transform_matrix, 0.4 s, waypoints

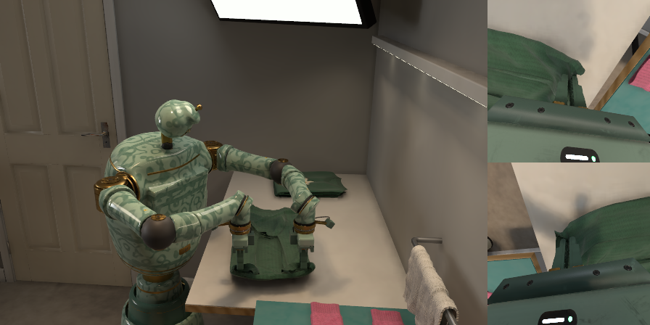R 447 -46 910, 0 -1 -100, -61 79 0, 5. L 610 76 911, 0 1 -100, 60 -80 -1, 6. Base. Camera 1228 -1074 1708, -56 76 -33, 81 59 -1
right matrix: -0.793 -0.609 0.000 0.447 -0.609 0.793 -0.005 -0.046 0.004 -0.004 -1.000 0.910; gripper: 0.005
left matrix: 0.802 0.598 0.001 0.610 0.598 -0.802 0.011 0.076 0.008 -0.008 -1.000 0.911; gripper: 0.006
base: 0.000 0.000 0.000

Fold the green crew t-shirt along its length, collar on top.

right matrix: -0.792 -0.611 0.000 0.427 -0.611 0.792 -0.003 -0.017 0.002 -0.002 -1.000 0.958; gripper: 0.007
left matrix: 0.807 0.590 0.007 0.590 0.590 -0.807 0.011 0.104 0.012 -0.005 -1.000 0.959; gripper: 0.007
